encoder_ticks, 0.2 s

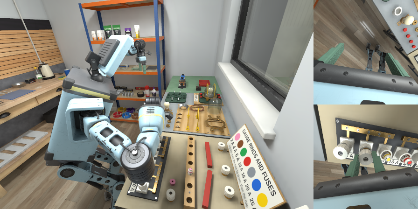R joints 108 71 -70 137 -86 99 -102, 357 -293 933, 0 0 -100, -21 -98 0, 32. L joints 160 47 -103 93 -61 106 -133, 479 282 1157, 0 0 -100, 0 -100 0, 110. Torso joints 377. Base. Camera 164 -874 1461, 30 83 -47, 93 -37 -6
3273,2852,1251,3603,1071,3176,885,32,3873,2585,876,3108,1352,3255,534,110,377,0,0,2048

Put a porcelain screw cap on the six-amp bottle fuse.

3289,2856,1235,3605,1072,3168,1206,0,3874,2584,877,3106,1353,3256,533,110,376,0,0,2048
